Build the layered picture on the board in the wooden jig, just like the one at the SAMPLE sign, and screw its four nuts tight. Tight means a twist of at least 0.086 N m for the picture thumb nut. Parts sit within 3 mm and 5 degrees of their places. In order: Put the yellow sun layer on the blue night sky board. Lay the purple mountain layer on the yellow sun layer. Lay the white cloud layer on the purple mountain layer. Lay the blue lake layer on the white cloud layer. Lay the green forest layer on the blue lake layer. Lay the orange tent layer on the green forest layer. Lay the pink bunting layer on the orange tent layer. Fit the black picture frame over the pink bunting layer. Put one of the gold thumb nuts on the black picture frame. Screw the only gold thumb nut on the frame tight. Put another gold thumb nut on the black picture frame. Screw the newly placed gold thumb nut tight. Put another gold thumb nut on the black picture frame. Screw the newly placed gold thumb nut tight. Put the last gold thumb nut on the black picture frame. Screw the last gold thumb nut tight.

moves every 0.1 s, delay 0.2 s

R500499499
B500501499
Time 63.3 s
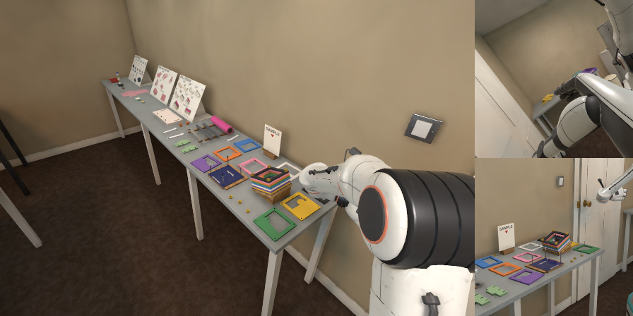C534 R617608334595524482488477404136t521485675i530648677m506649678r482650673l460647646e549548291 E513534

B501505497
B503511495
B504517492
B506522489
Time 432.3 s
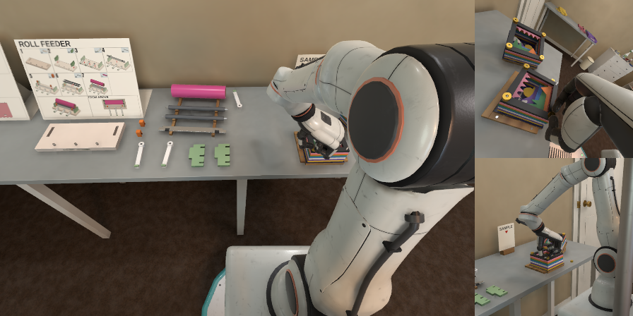C555 R565653366501600502590500456000t523551654i526581656m509562597r486559586l470557578e537533288 E500554

R499502501499544502500t501502499i500498499m500499500r500500501l501500500
R500502500499536502500t500499500i500501500m500499502l500499502
R500502500499521501500i500502500
R501501500500508501500t500498500i499503500
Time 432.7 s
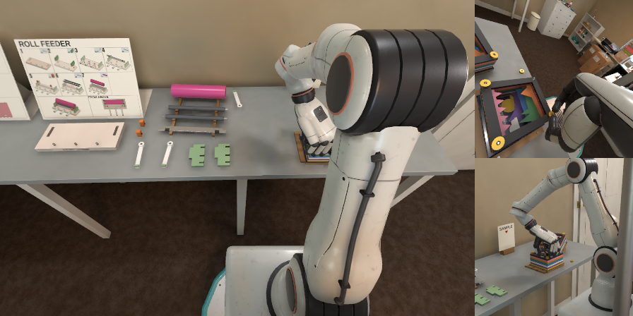C555 R564653367501600501545500411000t523550655i526581656m509562596r486559586l470557578e540540303 E500554

Rt500497500i499503500
Rt500496500i499503500l501500500
Rt501499500i500501500m500500501r500500501
R500500499m500500503r500500503l501500502
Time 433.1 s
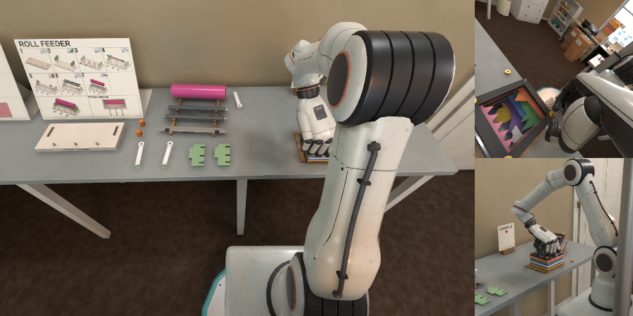C555 R564653367501600501539500408004t523548654i525584656m509562597r486559586l469557579e541540304 E500554

R501501499t501503500i500499500m500500508r500499507l501499506
Rt501506500i500495500
Rt501500500l500499503
Rt501500500i500499500
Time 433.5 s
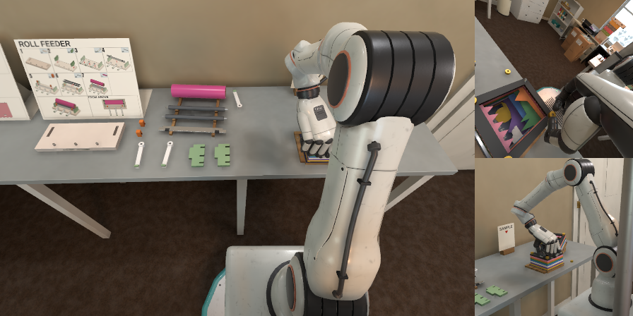C555 R565654367500600501539500408002t524550654i525584657m509561604r486558593l470556584e541541304 E500554

Rt501506497i501495497m500500498r499500498l500500498
Rt501513494i502489493m500499495r499500496l501500496
Rt502516492i503485491r500500496l501501496
Rt502513494i502488494m500500495r500500496l501501496
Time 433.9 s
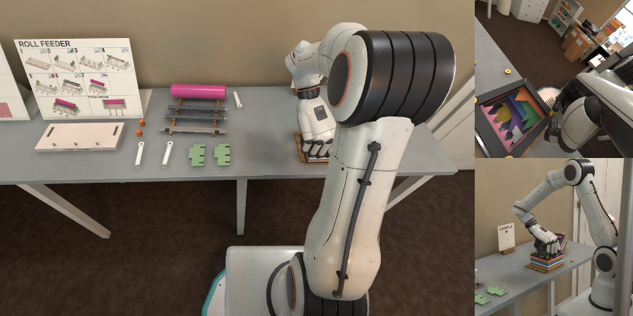C555 R565653367500600501539500408000t524551654i526582656m509561601r486557590l470556582e541540304 E500554

R501499499500501500500t502514494i502487494m500500495r500501496l501501496
R501499499500508500500t502515493m500500496r500501496
R500500499500517500500t503516493i503485493m500500496r500501496l500501497
R500500500500527500500t503517492i503484492m500500496r500501496l500501497
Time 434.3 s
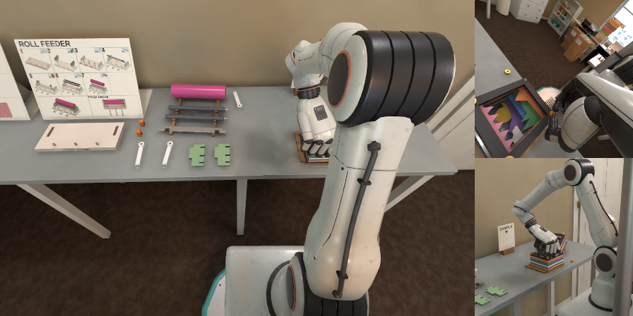C555 R565653367501600501531500405000t523551654i526582656m509561596r486558585l470557577e542541305 E500554

R500500500500535501500
R500501500500537501500i503485492m500501497r499501497l500501497
R500501500501535501500t506516493i503486493r499501497
R500501500501529501500t506515493i503487493m500502498r499502498l500501498
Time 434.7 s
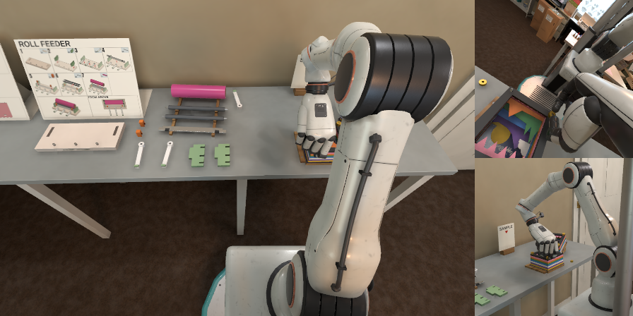C555 R564653367501600500487500401000t521551654i526581656m510561592r486559582l469558574e547544309 E500554

R500501500501521501500t505513494i501489494
R500501499501512501500t502505498i500495498m499500500r500500501l500500501
Rt500499500i499500500m500499501r500499501
R500501499500501501500i500501500
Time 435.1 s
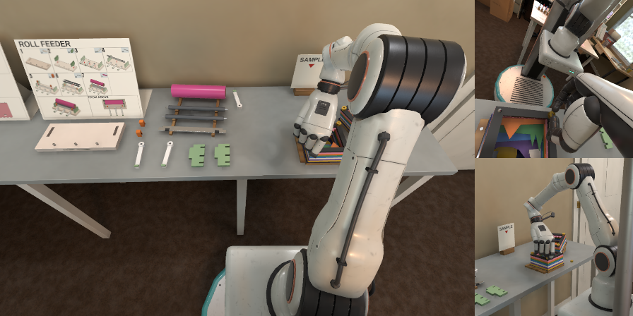C555 R564653368501600500455501411000t520551654i526581656m509563590r485560580l469559573e551545309 E500554

Rt501498500i500502500
Rt501497500i500503500
R500500499t501496500i500504500
Ri500504500
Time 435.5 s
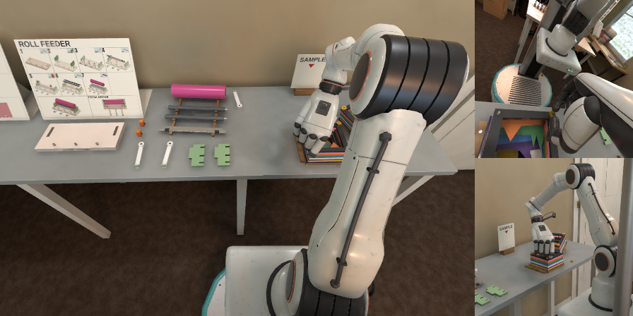C555 R564654368500600500454500411003t521548654i526584656m509562591r486559581l468559573e551545309 E500554

Rt501499500m500499505r500499503l501499502
Rt502500500m500500509l501497507
Ri499500500m499500509r500498508
Rt502500500m499500508l500500505
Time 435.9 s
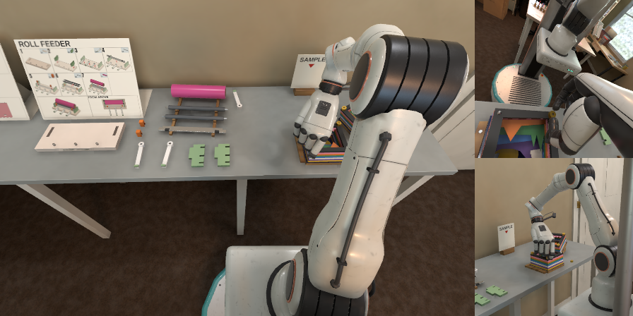C555 R564653368500600500454500411006t522546654i526587656m509561596r486558584l469557576e551545310 E500554

Rm500500503r500500503l501500502
Rm500500503r500500503l501500502
Rm500501503r500500503l501500502
R500499499500499500500r500500503l500500502
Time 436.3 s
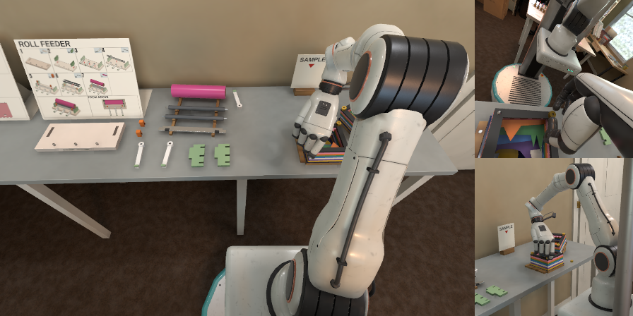C555 R564653368500600500454500411007t524546654i525587656m509561603r486557591l469556582e551545309 E500554

R500499498500488500500r500500503l500499502
R501498498500473500500t500501500i500499500r500500502l501499502
R500499498500465499500t500502500i500498500l501500500
R500500498500465499500t500500501i500499500l501500500
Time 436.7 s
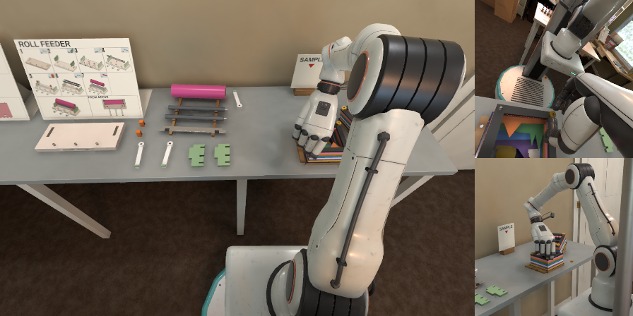C555 R564653367500600500474500404007t524547654i525587656m509562605r486557594l469555585e549544309 E500554

R500500498500476499500t500504500i500495500
Rt500504500
Rt501500500i500495500
R500500499499500500500t501501499i501498499
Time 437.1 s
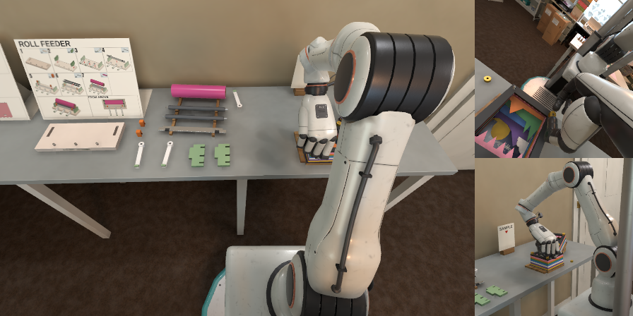C555 R565653367500600501508501400002t524549655i525584657m509562605r486557594l470555585e545543308 E500554

Rt501502498i501497498m500500498r500500498l500500498
Rt500504498i501497498m500500497r500501497l500500497
Rt500504499i500497499m500500496r500501496l500501497
hold
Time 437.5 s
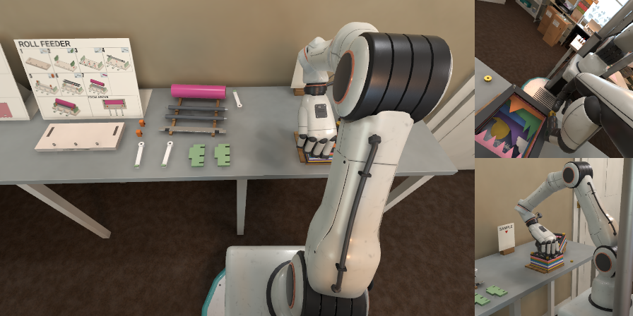C555 R564653367500600500509500400001t525549654i526582656m509562603r486557592l470556583e545543308 E500554

R500499499500508500500
R500500499501518500500m500500499r500500499
R501500500501527500500l501500499
R501500500500535501500
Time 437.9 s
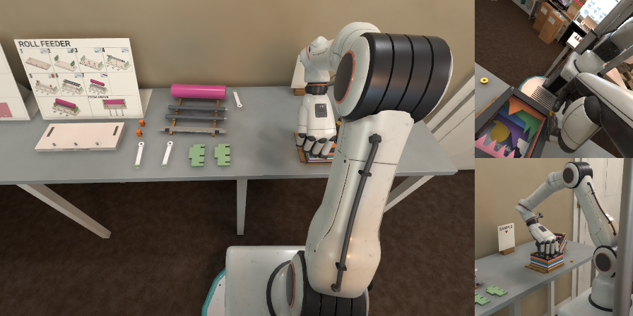C555 R564653367501600500496500400001t524550654i526582656m509562601r486558590l470556581e546544309 E500554

R501500500500537501500
R501501500501536501500
R500501500501529501500
R501501500501521501500t502502500
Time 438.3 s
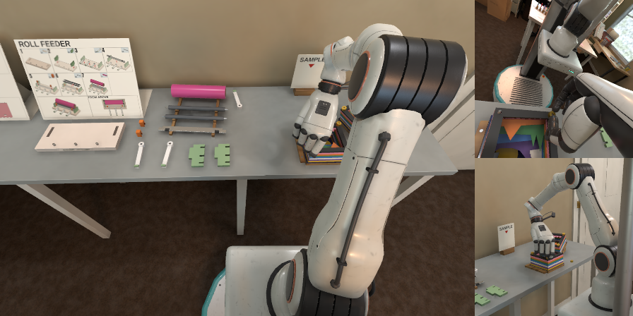C555 R564653368501600500441500419000t523550654i526582656m509562600r486558589l470556580e552545309 E500554

R501500499501512501500t501501500i500499500
Rt500499500i500501500
Ri500502500
Rt500498500i500502500
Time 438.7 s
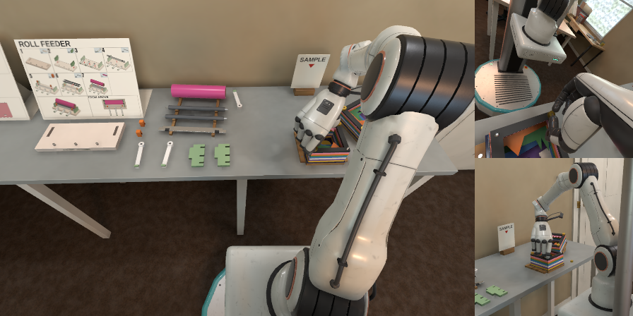C555 R564653368500600500429500429001t523550654i526582656m509562600r486558589l470556580e554544307 E500554

Rt500497500i499503500
R500500499
Rt501499500m500500501r500500501l500500501
Rt501500501i500501501m500500503r500500503l500500502
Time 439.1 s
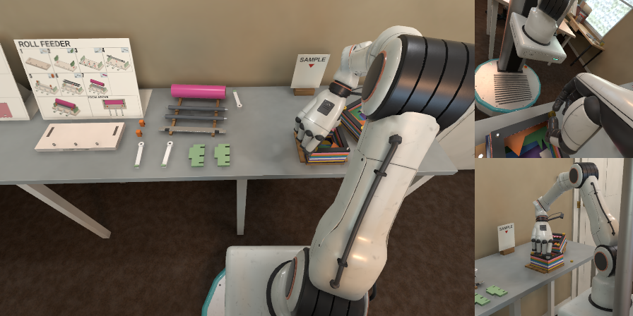C555 R565653368500600500429500429005t523547654i525585656m509562600r486558589l470556580e555544307 E500554

Rt501500501i500501501l500500502
Rm500500503r500500503l500500502
Rm500500503l500499502
Rt501500500
Rt501499500i500501500
R500493499t500496500i499504500l501500501
